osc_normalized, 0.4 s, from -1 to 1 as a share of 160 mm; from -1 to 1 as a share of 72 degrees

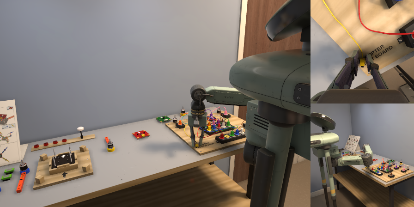R 609 -6 31, 0 0 -100, -62 -79 0, 20. Base. Camera -170 516 539, 88 -35 -31, -39 -92 -5

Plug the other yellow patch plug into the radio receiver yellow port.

[0.002, 0.002, -0.001, 0.000, 0.000, 0.000, 0.83, 0.000, 0.000, 0.000]
